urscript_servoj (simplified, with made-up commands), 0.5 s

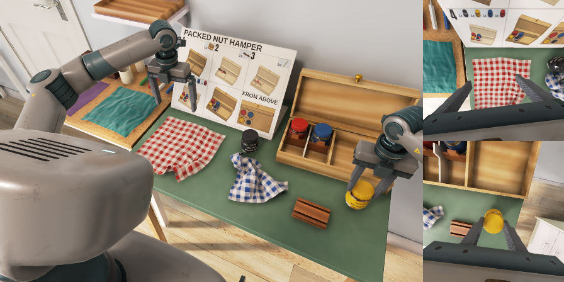R joints 81 65 -79 109 -93 93 -132, 549 -401 872, 0 0 -100, -7 -100 0, 55. L joints 86 35 -75 85 85 -102 49, 684 234 927, 0 0 -100, 0 -100 0, 128. Torso joints 626. Base. Camera 28 -169 1569, 61 26 -75, 33 -94 -5
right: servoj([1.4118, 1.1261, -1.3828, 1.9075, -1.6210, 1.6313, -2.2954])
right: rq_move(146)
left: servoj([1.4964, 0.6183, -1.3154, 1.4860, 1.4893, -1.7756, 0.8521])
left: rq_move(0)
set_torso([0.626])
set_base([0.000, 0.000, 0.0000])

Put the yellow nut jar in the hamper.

right: servoj([1.5563, 0.9638, -1.3442, 1.8111, -1.5274, 1.7785, -2.2183])
right: rq_move(166)
left: servoj([1.4965, 0.6179, -1.3155, 1.4839, 1.4893, -1.7756, 0.8505])
set_base([0.000, 0.000, 0.0003])
